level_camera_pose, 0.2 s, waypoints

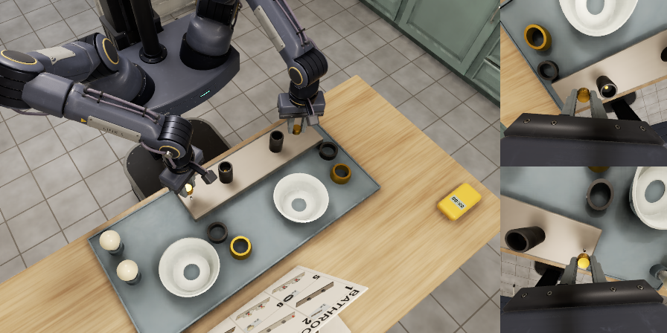R -148 921 487, 0 100 0, -51 0 -86, 24. L 136 889 654, 0 100 0, -100 0 -10, 24. Base. Camera 1006, 1 86 51, 100 -1 0
R463730372500600500449500414024 L534722413500600500400500490024 B500500500

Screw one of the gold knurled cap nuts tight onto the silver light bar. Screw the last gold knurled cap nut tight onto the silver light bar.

R463730372500600500449500414014 L540726424500600500411500454016
